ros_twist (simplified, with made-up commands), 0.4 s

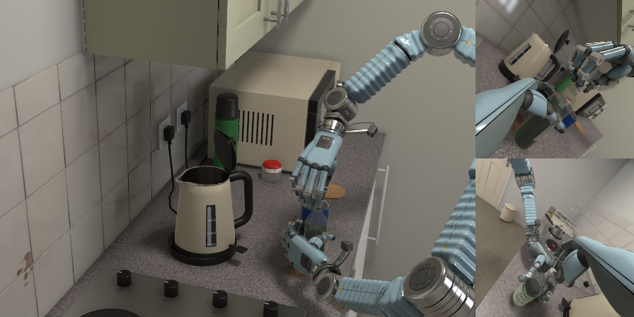R 422 216 206, 1 0 -100, -27 96 -1, 26, tips 16 69 126, 25 111 127, 6 110 128, -11 108 123, -28 112 107. L 414 215 113, 5 -99 -9, -100 -5 1, 53, tips 16 -57 128, 25 -126 128, 7 -126 127, -11 -127 122, -28 -125 106. Camera -345 1412 943, 59 -69 -41, -75 -66 4

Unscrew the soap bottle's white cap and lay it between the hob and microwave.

right_twist: {linear: {x: 0.000, y: 0.000, z: 0.000}, angular: {x: 0.00, y: 0.00, z: 0.00}}
right_gripper: {position: 0.027}
right_thumb: {thumb_x: 0.000, thumb_y: -0.004, thumb_z: 0.004}
right_index: {index_x: -0.002, index_y: -0.004, index_z: 0.000}
right_middle: {middle_x: 0.000, middle_y: 0.000, middle_z: 0.000}
right_ring: {ring_x: 0.000, ring_y: 0.000, ring_z: 0.000}
right_little: {little_x: 0.000, little_y: 0.000, little_z: 0.000}
left_twist: {linear: {x: 0.000, y: 0.000, z: 0.000}, angular: {x: 0.00, y: 0.00, z: 0.00}}
left_gripper: {position: 0.038}
left_thumb: {thumb_x: -0.002, thumb_y: -0.001, thumb_z: -0.003}
left_index: {index_x: 0.000, index_y: 0.000, index_z: 0.000}
left_middle: {middle_x: 0.000, middle_y: 0.000, middle_z: 0.000}
left_ring: {ring_x: 0.000, ring_y: 0.003, ring_z: 0.000}
left_little: {little_x: 0.000, little_y: 0.000, little_z: 0.000}
